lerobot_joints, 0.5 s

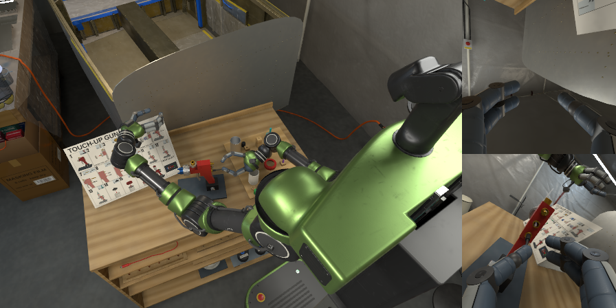R joints -12 11 79 66 -87 -32, 566 99 1034, 40 92 0, 70 -31 64, 17, tips 0 -18 145, 12 17 146, -12 16 147. L joints 23 38 70 67 -53 -154, 792 285 1248, 42 -90 -11, 91 42 -4, 51, tips 0 34 145, 12 -33 146, -12 -34 146. Torso joints 736. Base. Camera -84 457 2066, 52 -32 -79, -53 -85 -1
{"right_j1.pos": -11.8, "right_j2.pos": 11.2, "right_j3.pos": 79.0, "right_j4.pos": 65.5, "right_j5.pos": -87.4, "right_j6.pos": -31.6, "right_grip.pos": 14, "right_thumb_x.pos": 0.0, "right_thumb_y.pos": -17.6, "right_thumb_z.pos": 145.2, "right_index_x.pos": 11.5, "right_index_y.pos": 17.0, "right_index_z.pos": 146.5, "right_middle_x.pos": -11.5, "right_middle_y.pos": 16.4, "right_middle_z.pos": 146.7, "left_j1.pos": 23.0, "left_j2.pos": 38.2, "left_j3.pos": 70.0, "left_j4.pos": 67.4, "left_j5.pos": -53.1, "left_j6.pos": -154.4, "left_grip.pos": 40, "left_thumb_x.pos": 0.0, "left_thumb_y.pos": 34.1, "left_thumb_z.pos": 145.0, "left_index_x.pos": 11.5, "left_index_y.pos": -33.3, "left_index_z.pos": 146.3, "left_middle_x.pos": -11.5, "left_middle_y.pos": -33.7, "left_middle_z.pos": 146.3, "t1.pos": 736.0, "forward.pos": 0.0, "left.pos": 0.0, "turn_left.pos": 0.0}

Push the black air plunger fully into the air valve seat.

{"right_j1.pos": -12.7, "right_j2.pos": 11.4, "right_j3.pos": 79.2, "right_j4.pos": 65.5, "right_j5.pos": -86.7, "right_j6.pos": -30.9, "right_grip.pos": 14, "right_thumb_x.pos": 0.0, "right_thumb_y.pos": -18.4, "right_thumb_z.pos": 145.9, "right_index_x.pos": 11.5, "right_index_y.pos": 17.1, "right_index_z.pos": 146.4, "right_middle_x.pos": -11.5, "right_middle_y.pos": 16.1, "right_middle_z.pos": 146.3, "left_j1.pos": 23.0, "left_j2.pos": 38.2, "left_j3.pos": 69.9, "left_j4.pos": 67.4, "left_j5.pos": -53.1, "left_j6.pos": -154.4, "left_grip.pos": 40, "left_thumb_x.pos": 0.0, "left_thumb_y.pos": 33.8, "left_thumb_z.pos": 145.0, "left_index_x.pos": 11.5, "left_index_y.pos": -33.7, "left_index_z.pos": 146.3, "left_middle_x.pos": -11.5, "left_middle_y.pos": -33.4, "left_middle_z.pos": 146.4, "t1.pos": 736.0, "forward.pos": 0.0, "left.pos": 0.0, "turn_left.pos": 0.0}
